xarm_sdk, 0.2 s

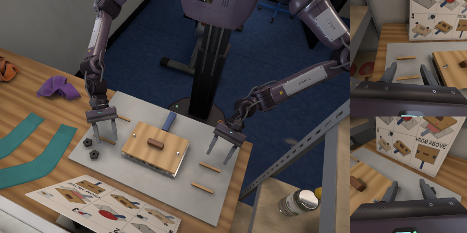R 639 -208 117, 65 51 -57, 62 -79 1, 55. L 534 212 127, 79 -13 -59, -16 -99 0, 60. Base. Camera 902 170 910, -50 -19 -84, -40 92 3
right.set_servo_cartesian([639.2, -207.7, 117.0, 179.1, -55.6, 38.8])
right.set_gripper_position(423)
left.set_servo_cartesian([534.4, 211.7, 127.2, 179.8, -53.6, -9.1])
left.set_gripper_position(461)
base.move(0.0, 0.0, 0.0)

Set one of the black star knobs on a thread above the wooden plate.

right.set_servo_cartesian([650.9, -235.7, 108.7, 179.0, -56.0, 30.6])
left.set_servo_cartesian([534.3, 211.8, 127.2, 179.8, -53.6, -9.1])
base.move(0.1, -0.2, 0.0)
